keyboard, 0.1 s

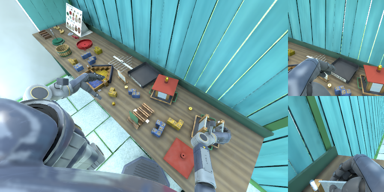R 486 704 237, 47 56 69, 87 -15 -47, 0, tips 17 43 121, 22 58 124, 4 57 123, -12 60 122, -28 76 109. L -215 443 357, 67 73 14, 5 14 -99, 96, tips 15 12 123, 21 -106 124, 4 -106 125, -13 -107 122, -28 -104 102. Base. Head 19 56. Camera 1650, 0 83 56, 100 0 0

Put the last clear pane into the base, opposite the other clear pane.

R> f1
